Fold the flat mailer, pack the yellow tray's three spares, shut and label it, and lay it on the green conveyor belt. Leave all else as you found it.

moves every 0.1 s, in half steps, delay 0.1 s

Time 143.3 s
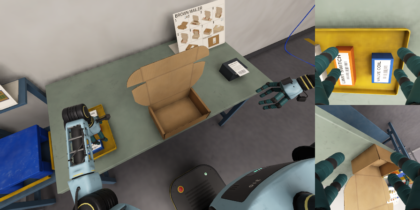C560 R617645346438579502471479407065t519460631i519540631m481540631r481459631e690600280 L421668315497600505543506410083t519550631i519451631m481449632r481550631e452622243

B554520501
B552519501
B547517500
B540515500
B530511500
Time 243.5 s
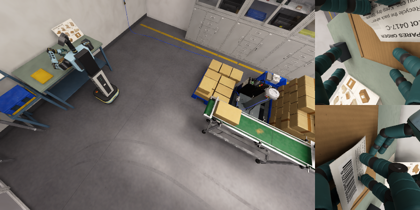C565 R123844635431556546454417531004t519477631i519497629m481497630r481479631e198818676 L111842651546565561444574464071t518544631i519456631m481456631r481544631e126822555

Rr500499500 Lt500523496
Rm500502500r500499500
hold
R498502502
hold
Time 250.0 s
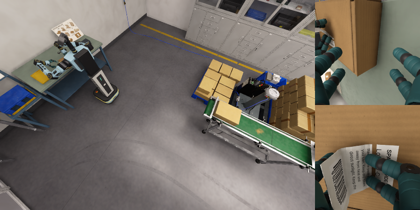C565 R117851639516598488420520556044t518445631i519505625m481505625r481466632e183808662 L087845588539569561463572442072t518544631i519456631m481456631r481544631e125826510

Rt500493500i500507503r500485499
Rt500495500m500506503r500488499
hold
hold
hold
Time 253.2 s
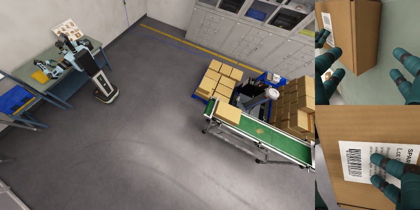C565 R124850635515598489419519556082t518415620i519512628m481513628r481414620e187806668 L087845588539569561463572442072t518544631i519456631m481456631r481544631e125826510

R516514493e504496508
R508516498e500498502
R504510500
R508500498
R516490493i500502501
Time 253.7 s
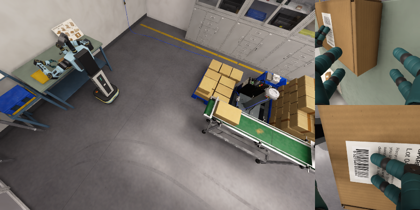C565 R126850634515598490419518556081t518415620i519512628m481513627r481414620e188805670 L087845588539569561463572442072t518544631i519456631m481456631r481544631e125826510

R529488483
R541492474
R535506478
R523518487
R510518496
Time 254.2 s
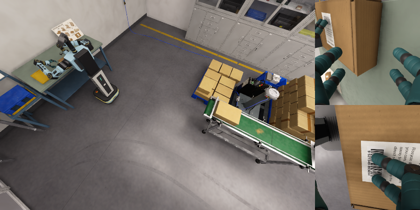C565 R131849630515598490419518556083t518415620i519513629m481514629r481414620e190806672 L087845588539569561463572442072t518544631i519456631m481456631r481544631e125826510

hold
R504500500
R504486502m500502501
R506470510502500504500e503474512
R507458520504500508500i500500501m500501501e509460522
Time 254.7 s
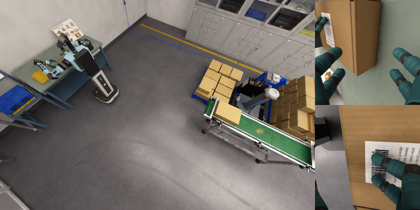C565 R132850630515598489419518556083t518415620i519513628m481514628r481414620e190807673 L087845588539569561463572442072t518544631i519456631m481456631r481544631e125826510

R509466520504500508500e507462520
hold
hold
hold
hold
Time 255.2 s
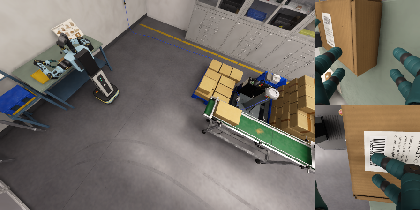C565 R132845633511599492419514557083t518415620i519513629m481515629r481414620e192801676 L087845588539569561463572442072t518544631i519456631m481456631r481544631e125826510

hold
R503494526505474516500t500526511i500531502m500529502r500532511 L517512519502502500500e500502506
R505492550508450532500t500531511 L530524539504502498500
R504488570510430546500 L541532554506504496500
R506488576510424548500t500516502r500516502 L545534560506504496500
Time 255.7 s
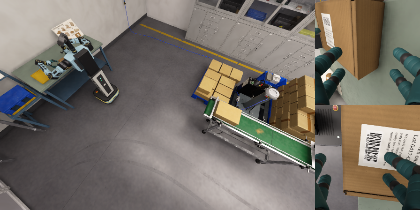C565 R132844638502600496409503542081t518439631i519536632m481536632r481438630e194801679 L089848592540568562463573443072t518544631i519456631m481456631r481544631e125826510

R506488578511424550500t500512500r500512500 L543534560506504496500
R508492576508424548500t500508500i500501500r500507500 L541534556506502496500
R518498577502422548500i500490500m500490500r500510501 L530524539506502498500
R528504579496422546500t500503500i500501500m500501500r500504500
R540512580488422545500t500508500i500489500m500489500r500512500
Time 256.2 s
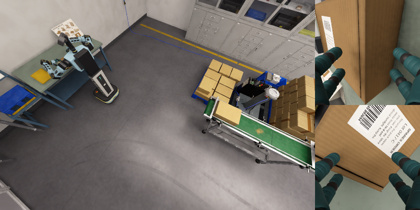C565 R133842654469595491406468487071t518453631i519540631m481540631r481454632e214802692 L097854603544564563464577447072t518544631i519456631m481456631r481544631e127831515

R548518582482422543500t500503500i500505500m500505500r500501500
R552522581478422541500
R548526576476422541500r500497500
R528534549476432541500
R507542514476444537500
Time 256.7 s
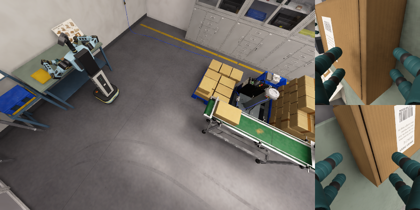C565 R142846670457579456440439449070t518457631i519543631m481543631r481457632e241805697 L098854604544564563464577447072t518544631i519456631m481456631r481544631e128832516

R483544479479462529500e478536491
R472540457483478519500
R476528461
hold
hold
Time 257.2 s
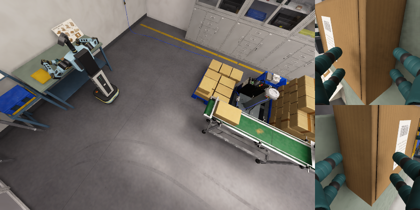C565 R139854665456564437463424447071t518457631i519544631m481543631r481456632e240812695 L097855604543564563464577447072t518544631i519456631m481456631r481544631e128832516

hold
hold
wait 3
R500498496
hold
hold
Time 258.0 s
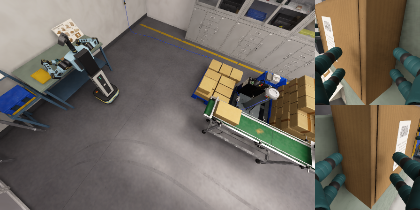C565 R138854665456564437463424447071t518457631i519544631m481544631r481456632e239813695 L097855604544564563464577447072t518544631i519456631m481456631r481544631e128832516

hold
hold
R493498488 L508498508
R487498479 L515498517
R480498469 L521498525
R480498469500498502500 L521500527
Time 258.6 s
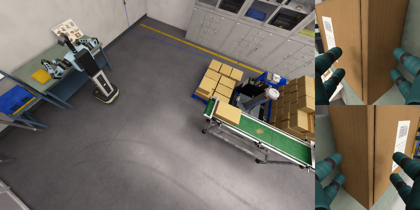C565 R137854663456565437463424447071t518457631i519544631m481543631r481456632e238813695 L098854605543564563464577447072t518544631i519456631m481456631r481544631e128832516

R487498477 L517500519
L510498509500498500500
hold
R500502494498500500500r500502500
Rt500503500i500496500m500495500r500505500 Lt500497501r500497501
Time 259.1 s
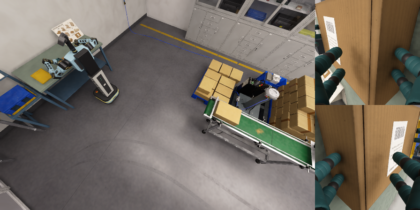C565 R135854659457565437464424446073t518455631i519544631m481543631r481454631e235814695 L101854608543565563464576446074t518546631i519456631m481456631r481546630e128833517

Rt500507500i500491500m500490500r500510500 Lt500496501r500496501
R500500494r500509500 Lt500482500r500486500
Lt500480500
hold
Rt500503501i500501500m500502500r500505501 Lt500487500r500492500
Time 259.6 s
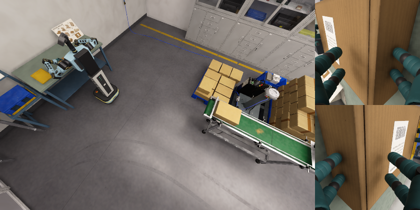C565 R135854660457565438463424446064t518456631i519536631m481535631r481456631e235814695 L100855608542565563464576446070t518542631i519456631m481456631r481542631e128833517

Rt500502501i500503500m500504500r500503501
Ri500505500m500505500r500502500 Lr500496501
Rt500502500i500505500m500505500
Ri500504500m500504500r500502500
Ri500503500m500503500
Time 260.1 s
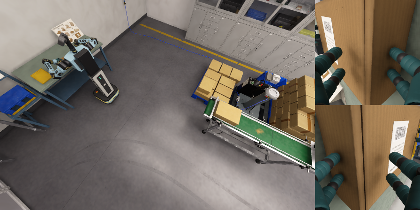C565 R135854660457565438463424446069t518454631i519539631m481538631r481454631e235814695 L100855607542565563464576446067t518539632i519456631m481456631r481540631e128833517

hold
Rt500503501i500502500m500502500
Rt500504501i500499500m500499500r500505501
Rt500506501i500497500m500497500r500507501
Rt500508501i500493500m500493500r500511501
Rt500510500r500508500
Rt500519500r500514500
hold
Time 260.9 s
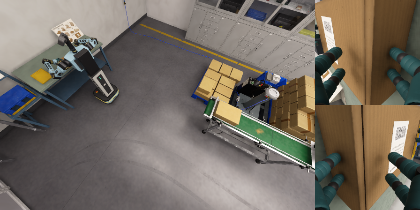C565 R135854660457566438463424446065t518455631i519536631m481536631r481455631e235814695 L100855608542565563464576446067t518539632i519456631m481456631r481540631e128833517

hold
Rt501514500r500509500
Rr500509500
Rt500512500r500510500
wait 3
R497486488 L510486507
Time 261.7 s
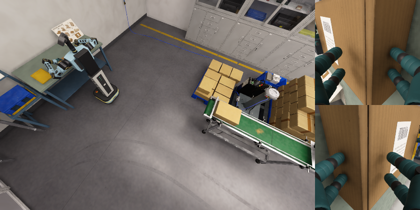C565 R135854660458566438463425446059t518460632i519535631m481535631r481459631e235814695 L100855607542566562463575446067t518539632i519456631m481456631r481541632e128833517

R497472488 L510472507
R501452484 L514454503
R507438482 L518440501
R511428477 L524430497
R513426477 L526426497
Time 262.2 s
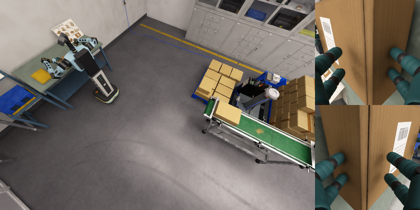C565 R135850660457566438463425446059t518460632i519535631m481535631r481459631e236812695 L100850607542566562463575445067t518539632i519456631m481456631r481541632e127831516

R513424477e506472508 L526426497
R513428477e506478506 L524428497
R507448482e502484504 L520448499
R503470484
L510488505
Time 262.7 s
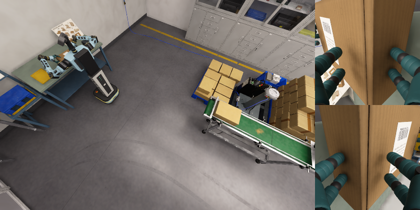C565 R139834658457566438463425446059t518460632i519535631m481535631r481460631e239806697 L104835605542566562463575445068t518540632i519456631m481456631r481541632e125828515

hold
R497496488
hold
B499500500
B494500499
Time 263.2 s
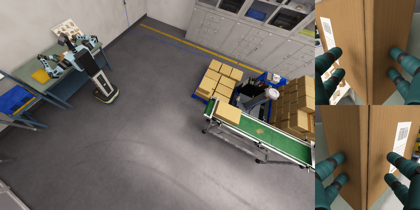C565 R139833657457566438463425446059t518460632i519535631m481535631r481460631e239806697 L104833605542566562463575445068t518540632i519456631m481456631r481541632e125827515

B487499497
B480498495
B474498493
B468498492
L510498507504500498500 B461497491
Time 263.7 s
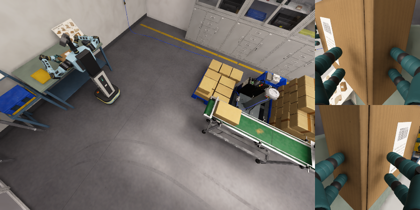C565 R149833654456566438462425447059t518460632i519535631m481535631r481459631e248806693 L113833602543566562462575446068t518540632i519456631m481456631r481541632e131827512

B455496490
B450496488
B446496486
B442496485
B438496485
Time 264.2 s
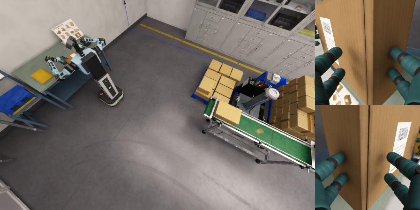C565 R176833646454566440460425448059t518460632i519535631m481535631r481459631e275806681 L138833596546566559460575448068t518540632i519456631m481456631r481541632e151827505

B434496485
B431495484
B429495483
B427495482
B426495482
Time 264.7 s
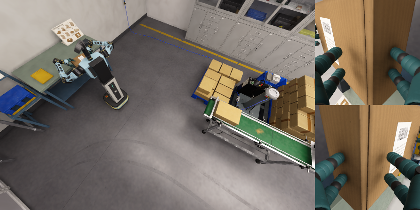C565 R213833632450566443457425451059t518460632i519535631m481535631r481459631e313806662 L172833584550566556457575450068t518540632i519456631m481456631r481541632e179827493

B426495482
B427496482
B428496482
B429495483
B432495484
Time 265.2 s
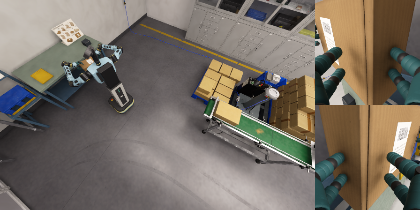C565 R252833614447566447453425454059t518460632i519535631m481535631r481459631e354806637 L208833569553566553454575453068t518540632i519456631m481456631r481541632e208827478

B435495484
B438496485
B441496486
B446496487
B452496488
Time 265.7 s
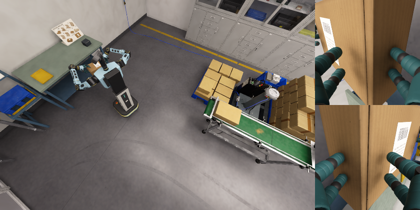C565 R285833597444566450451425457059t518460632i519535631m481535631r481459631e388806613 L238833554556566550451575456068t518540632i519456631m481456631r481541632e234827464

B457497490
B462498491
B468498492
B475498494
B482498496
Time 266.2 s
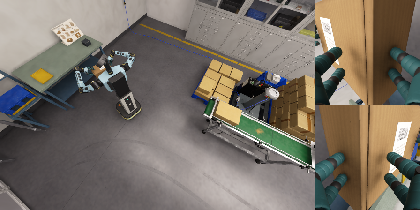C565 R304833585442566452449425458059t518460632i519535631m481535631r481459631e409806597 L256833544558566548450575458068t518540632i519456631m481456631r481541632e250827453

B488499497
hold
B497499499
B493496497
B486493494
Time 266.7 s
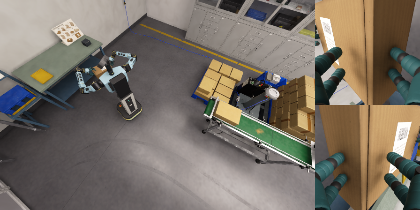C565 R308834583442566452449425459059t518460632i519535631m481535631r481459631e415806593 L260834542559566547449575458068t518540632i519456631m481456631r481541632e254827451

B480490491
B474487489
B468485487
B463483485
B458480482
